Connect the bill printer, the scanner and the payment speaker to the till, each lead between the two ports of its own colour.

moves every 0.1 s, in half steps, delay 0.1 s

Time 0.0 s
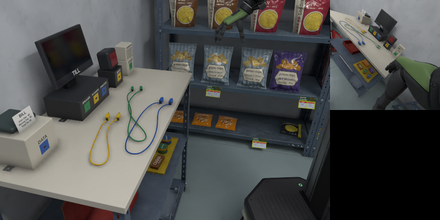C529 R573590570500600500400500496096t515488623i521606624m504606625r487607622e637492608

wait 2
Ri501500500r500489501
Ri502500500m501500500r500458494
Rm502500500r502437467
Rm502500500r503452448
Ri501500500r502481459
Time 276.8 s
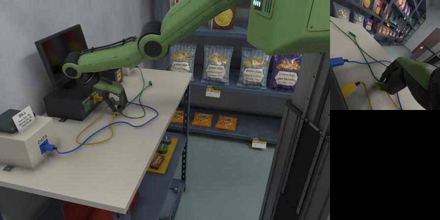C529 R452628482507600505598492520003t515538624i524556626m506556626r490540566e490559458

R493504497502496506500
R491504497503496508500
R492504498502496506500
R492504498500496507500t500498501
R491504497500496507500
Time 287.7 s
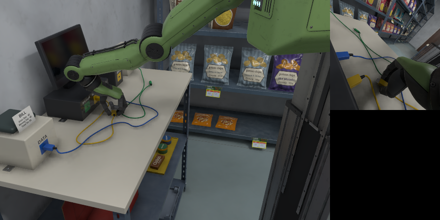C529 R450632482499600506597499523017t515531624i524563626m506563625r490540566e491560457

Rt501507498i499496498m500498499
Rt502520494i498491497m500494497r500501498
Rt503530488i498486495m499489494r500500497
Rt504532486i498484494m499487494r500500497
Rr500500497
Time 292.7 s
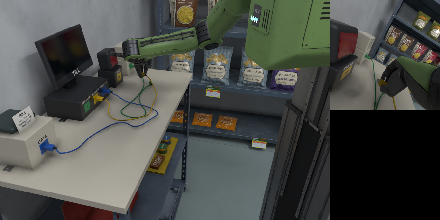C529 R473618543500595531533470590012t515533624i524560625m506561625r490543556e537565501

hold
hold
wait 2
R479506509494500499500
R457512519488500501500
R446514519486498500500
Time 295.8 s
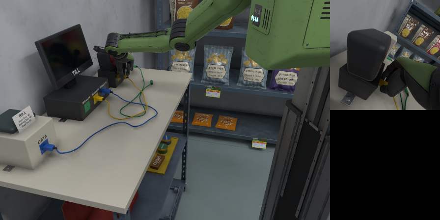C529 R451624550494599510530492595012t514533624i524560625m506561625r490543556e514564492

R488498501499498503500
R488498501
hold
Rt508530487m500485493
R489498498
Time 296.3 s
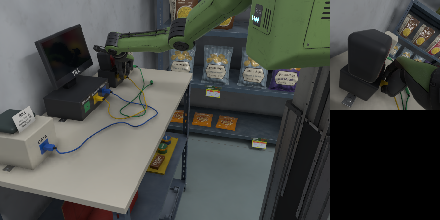C529 R451624550493599510530493595012t512534624i524560625m506561625r490543556e513563492

Rt509535483i497482492m499483491
R488498493t511546472i495475488m498477487
R486498493t512547470i495474488m497476486
R484498494499498503500i494474487
R479498494498498504500i494473487m499475486
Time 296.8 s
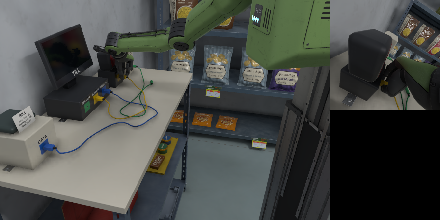C529 R450624550493599510530493595011t513534624i525560625m506561625r490543556e513563492

R475498495
R471498496496496505500
R470498494t510546470i495474487m499476486
R470498494
R468498495499494506500
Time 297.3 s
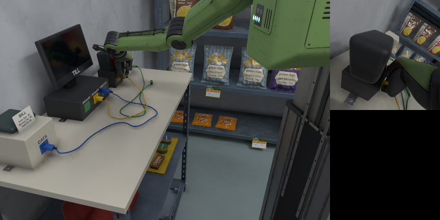C529 R450624550493599507530495595011t510535623i524560626m505562625r490543556e511562491

R465498494497494507500
hold
R467498493
hold
hold
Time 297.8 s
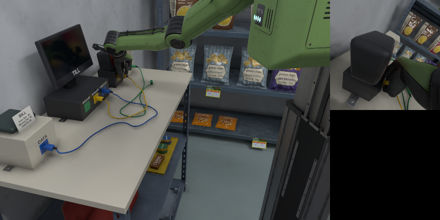C529 R449624551492599507530496595010t507537622i523560626m506563625r490543556e509561491

R477498494502496503500t514542475i496475488m499475487r500501500
R487498494504496502500t512536481i497478491m499479490
R494498494504498499500t511530486i497482492m499482492
R504498495503498498500t510525490i498485494m500485494
Rt509522492i499486495m501486495
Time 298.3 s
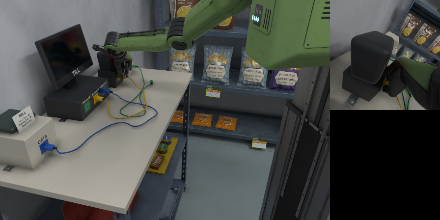C529 R449624550492599509530494595011t508536623i522561626m505563625r490544556e512563491

R499498496t507520492i498487495m500488495
R499500498500500500500t505519493i498487496m499490496
Rt504518494i498488496
Rt504518494i498489496m500491496
Rt504517494
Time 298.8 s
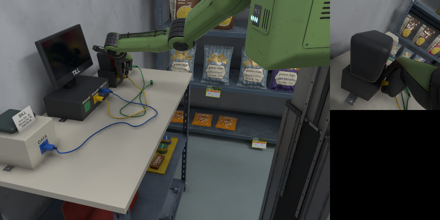C529 R450624550493599510530492595012t511534623i524561626m506562625r490544556e513563492

Rt503513496i499492498m500494498
Rt501505499i500498500m499498500
Rt500499500i500501500m499501500
R499498498t500498500i500502500m499502500
Rt500497500i500503500m500503500
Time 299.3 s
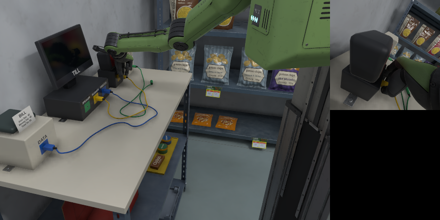C529 R450624550493599510530492595015t511532624i524562626m506563626r490544556e513563492

Ri500503500m500503500
Rt501498500i500503500m500501500r500499501
Rt503498500r500498505
Rt503499500i500500499r500499505
Rt503499500r500499505
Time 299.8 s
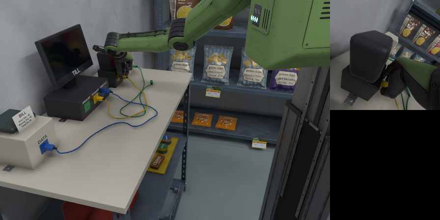C529 R450624550493599510530492595022t512529624i524566626m506566626r490542558e513563492

Rr500499505
hold
Rr500499503
R503500498499502498500
R509500496501504497500
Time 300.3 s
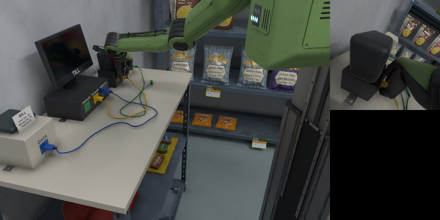C529 R450624550493599510530492595022t514528624i524565625m506566626r490541565e513563492

R513502494501506497500
R516500494501508497500
R511500495
hold
hold
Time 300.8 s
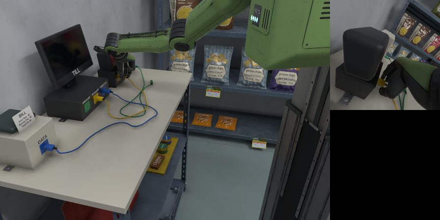C529 R453624549496599511534492594022t514528624i524565625m506566626r490540566e514564492

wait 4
Rt501504500i500496500m500494499
R501500502
Ri500496500m500494499
Rt500503500i500496500m500496500
R502500499t500498500i500501500m500496500
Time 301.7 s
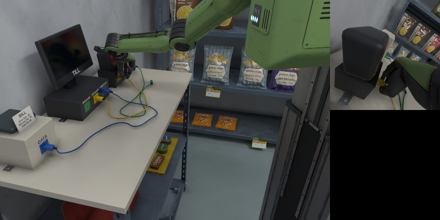C529 R453624549496599511534492594014t515531624i524562625m506559625r490540566e514564492

Ri500501500m500496500
Rm500495500
Rm500495500
Rt500502500i500498500m500500499
Rt501508499i499496499m500498498r500500499
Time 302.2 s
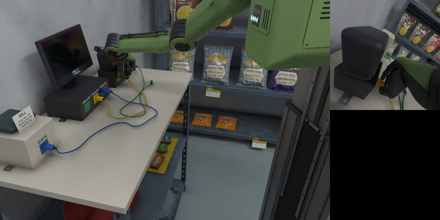C529 R453624549496599511534491593014t515529624i524562626m506554626r490540566e514564492

Rt501509498i499496499r500500497
Ri499496499m500496498
Rt501510497i499495498m500495497r500500497
R496498501t501512496i499494498m500494497r500500497
R494498502498500501500
R489498502t501513496i499494498m499494498r500500497
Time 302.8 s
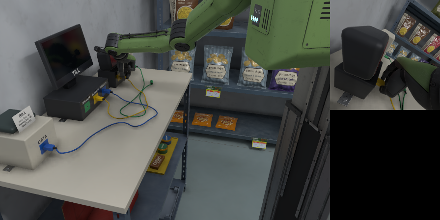C529 R453624549496599510534492594010t515532624i523560625m507554624r490540562e514564492

R485498503498500504500t502516495i499492498m499493497
R481498501498498504500t503517494i499492497m499492496r500501497
R478496500498498504500
R476496499499498506500i499492497m500491496r500501498
R471496500499496506500t504517495r500501499
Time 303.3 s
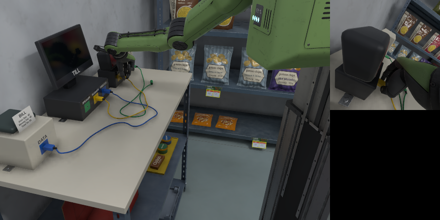C529 R452624550495600508535494594009t513533623i523560625m505555624r490541557e512563491

R468496499497496507500
R466496499r500502499
R465496497498496508500
R467498498
R466498499
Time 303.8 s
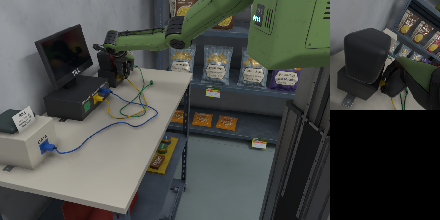C529 R451624550495600506535496594009t512533624i523560625m505555625r490543556e510562491

hold
hold
R481498496506496506500t504516495m500492497r500499501
R494500494509496503500t504508498i500497499m501499499r500498504
R502500496508496502500t503497500i500505500m501509500r500497507
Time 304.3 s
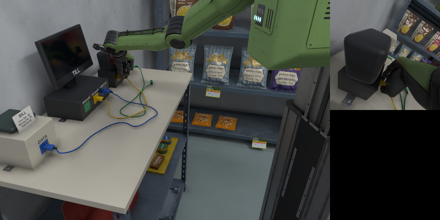C529 R451624550494600508534495594009t513533624i523561625m505555625r490543556e510562491

R508500497508498502500t502491501i500508500m501513501r500500507
R506498498t501489501i500507500m501513501r500499506
R507498503t500493501m500510501r500499504
R507490503503500498500t500498500i500501500m500503500
R512480499505500497500m500499500
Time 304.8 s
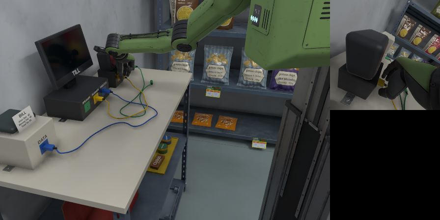C529 R452624549493599513533490594031t515524625i523570625m507570626r490540565e516564493

R520474494509502496500
R529472490512502497500
R533472488512500497500
R537474483514500496500
R551476478516500494500
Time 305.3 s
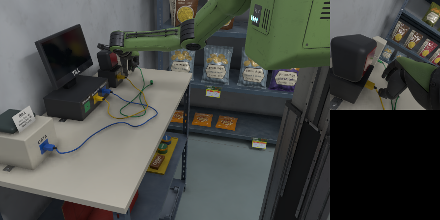C529 R458617548496597522533481592030t515524624i523570625m506570626r490540566e524565497

R563478475518500495500
R556484480516500494500
R537490487509500496500
R516496494
R503500498
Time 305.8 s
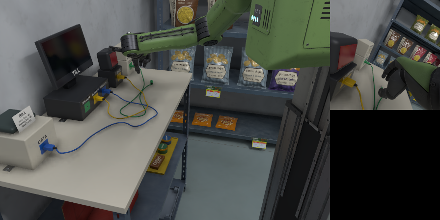C529 R472612544499594535532467589030t515524624i523570625m506570626r490540566e537562503

R500500500500500500500
hold
hold
hold
hold
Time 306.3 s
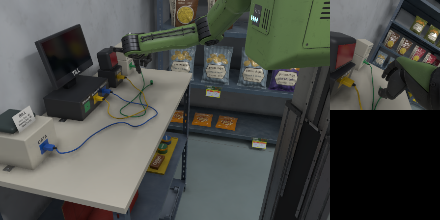C529 R472612544500594535532466589030t515524624i523570625m506570626r490540566e538562503

hold
Rt500499500i500501500m500499499
Rt500491501i499510502m499491494
Rt500479502i496523502m499478478
Rt500470500i495530499m499479464
Rt500474497i496524496m498486463
Rt500484497i497514496m501495474
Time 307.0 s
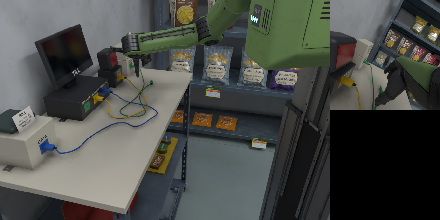C529 R472612544500594535532467589058t515499626i520598627m504546594r490540566e538562503

Ri498505498
Ri497503499m501500495
Rm500500498
Ri498502499
R500500500500504500500t500510501i499495501
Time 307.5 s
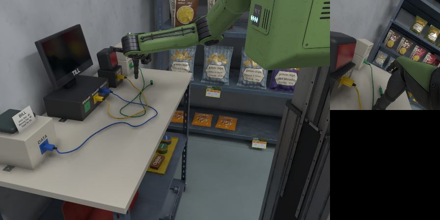C529 R472612544500594535532467589071t515488623i516605624m506544575r490540566e538562503

R503502508499520506500t500516501i499487502
R504506514501536512500t500515498i500484498
R508506519500550514500t500511492i500488494
R509506521501558516500t501512484i501488484
R511504519501562516500t501509486i501489485
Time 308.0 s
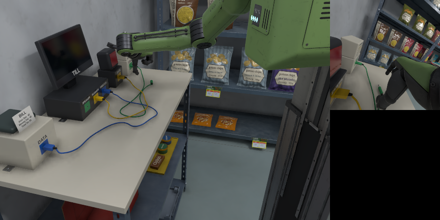C529 R473613547502594535559471576041t515508619i515586620m506544575r490540566e532564500

R513504516503562515500t501511490i501490490
R514504514504562514500t501511496i501490497
R518504512506562513500t501510499i501495500
R520510508507562514500t500502500i501495500
R522518504509558513500i501496500
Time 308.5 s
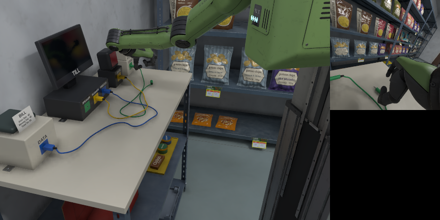C529 R477615551509593535594480529017t517525606i517570608m506544575r490540566e515562494

R526532499511552512500t500498500i500497500
R528544496511544512500t500503500
R524548493509530511500t500502500
R519542492506518508500t500502499i500496499m500500499r500500499
R511526495503508505500t500502500i500499500r500501500
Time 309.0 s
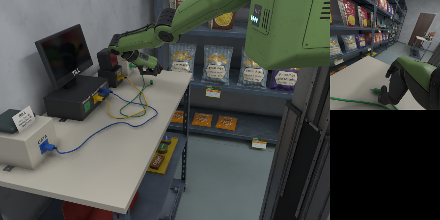C529 R484625551512592538599491490015t517525607i517567608m506544575r490540566e502555490

R503508498t500503499i500496499r500500499
Rt501501500i500501500m500500501r500500501
hold
hold
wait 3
R496508508501496504500
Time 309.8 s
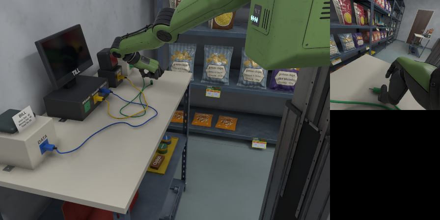C529 R484627550512591539599492487012t518527606i518566608m506543575r490540567e501555489

R491518516501490509500
R492528517503484508500
R497534514502480506500
R498532508501484504500
R499526503499488503500
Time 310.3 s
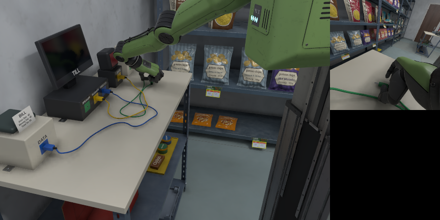C529 R483633554502591540600498499012t518527606i518566608m506543575r490540567e502557489

R500518500501492502500
R500512500501494502500
R500506500
hold
Rt499500500
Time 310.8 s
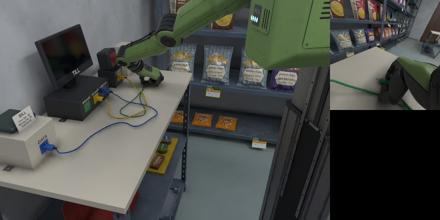C529 R483637554498591541600500505013t518527606i518566608m506543575r490540567e503559488

hold
Rt499504500i500496500
Rt500505500
Ri501495500
Rt500503500i501495500
Ri501495500
Rt499502500i500495500
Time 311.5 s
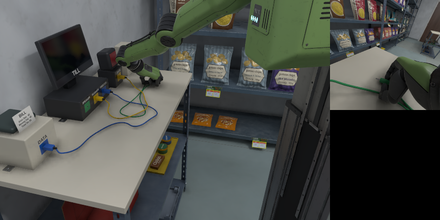C529 R483637554498591541600500505006t518531606i518561608m506543574r490540567e503559488

Rt499503500i500495500
Rt500504500i500499500
Rt500501499i500498499m500500499r500500499
Rt500504497i501495497m500500498r500500497
Rt500506496i501492496m500500497
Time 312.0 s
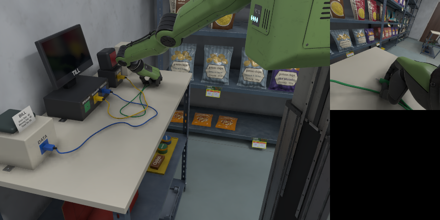C529 R483637554498591541600500505002t518534607i518557608m506543574r490540566e503559488

Rm500500497r500500497
Rm500500497r500500497
Rm500500497r500500497
Rm500500497r500500497
hold
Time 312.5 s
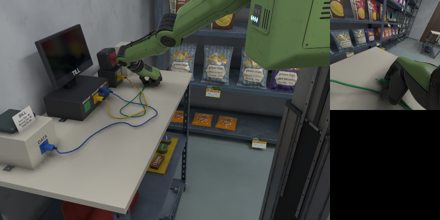C529 R483637554499591541600499505000t518534606i519556608m506543569r490540561e503559488

Rt500506498m500500497r500501497
R499498498500500500500t501509496i502491495m500500497
R499492498499502498500t502518490i504483489m500501498r500501499
R500482500501506497500t504527481i506475480m500501499r500501500
R500466500499510496500t505529478i507474477m500501499r500501499
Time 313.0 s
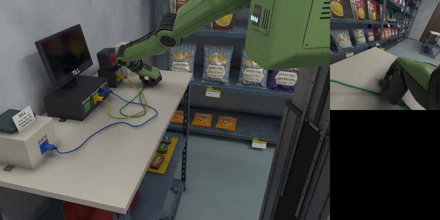C529 R483636554500592540600499504000t518535606i519556608m506544565r490542558e503559488

R496456498501512494500t504526482i506476481m500501498r500501498
R482454488508512497500t503522486i505479485m500500497r500501498
R466456474514510500500t502518489i504482488m500501497r500501498
R452462460515500504500t501515490i503484489
R446468447511488505500t502518488i504481487
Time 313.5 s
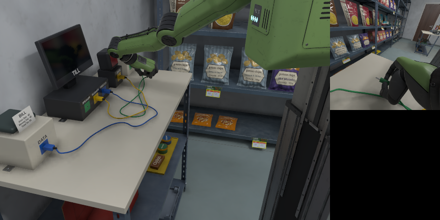C529 R478625551505589546600498495000t518536606i519556608m506545561r490543555e504558489

R446480437506472506500t503521485i505479484m500500501
R449490431499462506500t503524483i505477481r500500501
R454498427494456506500t503526481i506475479m500499501
R460502428493452507500t504528478i507473476
R466504424492450506500
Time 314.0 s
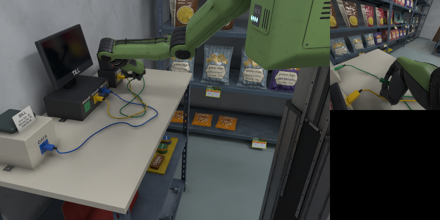C529 R464621533486588546597503525000t518536606i519556608m506545562r490543556e514569487

R470500419489450505500
R474500414488452503500
R479500411488452503500
R483498406486452504500
R485498402485454503500
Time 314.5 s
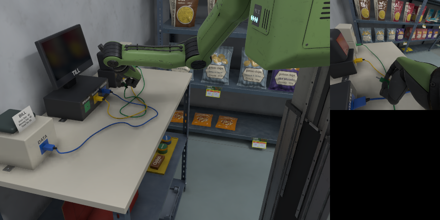C529 R457621510466590525576511564000t518537606i518556608m506545562r490543556e526577484

R487500398483454504500
R491504396483454504500t503526480i507473477
R496508400484456506500t503523484i506476481m500501499r500500499
R497508408484462506500t502519487i505479485
R500510423486470504500t501515491i504483489
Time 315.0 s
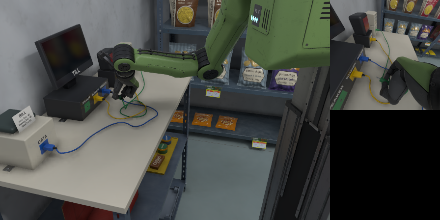C529 R455622482458591496543524587000t519536606i519556608m506546562r490543555e534584477

R500510445491478504500t500513492i503485490
R501506468t501514492m500499501
Rr500500501
R501500497500500500500
R499500498500500500500
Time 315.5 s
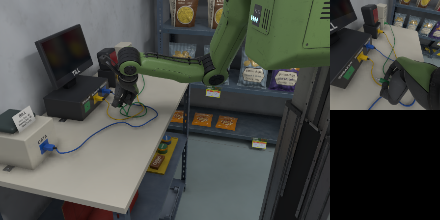C529 R455623472457589485531530590000t518535606i519556608m506545562r490543555e538587473

hold
hold
R500500500
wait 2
R478506507499496496500
R457512512501494490500
R447514514499492488500
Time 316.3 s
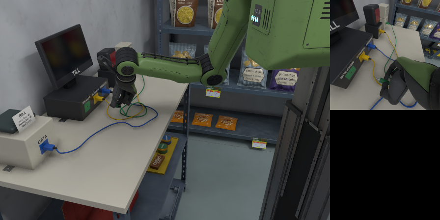C529 R452624473459590485530529591000t518535606i519556608m506545562r490543556e536587472

R447512514499492488500
R446512517498496494500t502516490i503484489
R446512517t503519488i504481486
R456510513498500501500t502516490i503484489
R469504508t502519488i504482487
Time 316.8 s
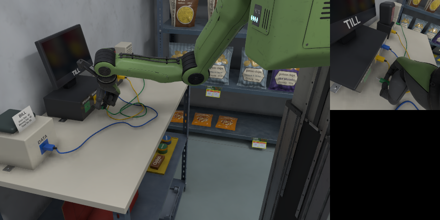C529 R438628477466592482528529592000t518535606i519556608m506545562r490543556e522585468

R486500504
Rt502514492i503485491r500500499
hold
hold
Rr500500501
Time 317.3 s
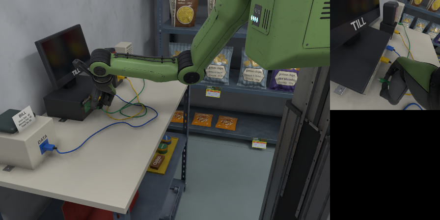C529 R435628478466592481528529591000t518535606i519556608m506545562r490543555e518583467

R500500500500500500500
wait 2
R497500499499498503500
R494500502501494509500
R492500503501492509500
R492500503
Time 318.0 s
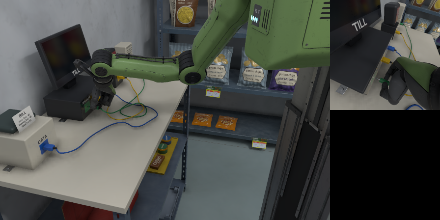C529 R434628478463591481525529592000t518535606i519556608m506545562r490543556e519584468

R494500502
R493500500
R491500501
R489498502
R491498501
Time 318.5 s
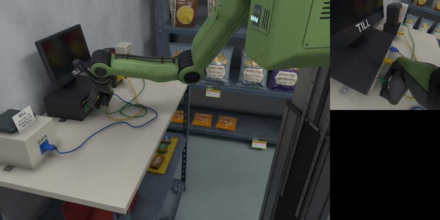C529 R432628478462591480523530593000t518535606i519556609m506545562r490543556e519583468

Rt503518490i504483488
Rt503520487i505480485
R497498499t503523484i505478482
Rt504525482i506476480
Rt504529478i507473476
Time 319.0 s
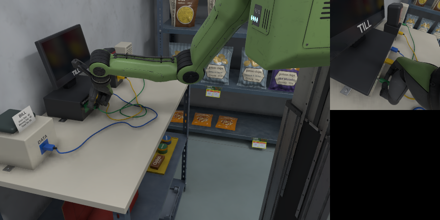C529 R431628479462591480523530593000t518535606i519556609m506545562r490543556e518583467

Rt505529478
Ri507473475
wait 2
R496498501
R491498501
R488498501
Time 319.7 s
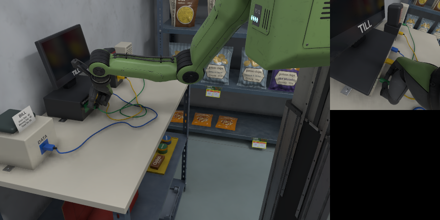C529 R431628478462591480523530593000t518536606i518556609m506545562r490543556e518583467

R484496501499500503500
R482496502
R481496503
R482494502
R479494502
